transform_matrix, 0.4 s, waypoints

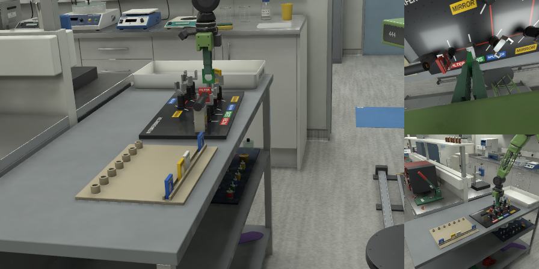R 800 -136 145, 0 0 -100, -45 -89 0, 7. Base. Camera 1320 1565 546, -26 -91 -32, -95 29 -6
matrix: 0.891 -0.454 0.003 0.800 -0.454 -0.891 0.004 -0.136 0.001 -0.005 -1.000 0.145; gripper: 0.007
base: 0.000 0.000 0.000

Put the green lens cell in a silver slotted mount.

matrix: 0.888 -0.461 -0.001 0.800 -0.461 -0.888 0.004 -0.136 -0.003 -0.003 -1.000 0.138; gripper: 0.000
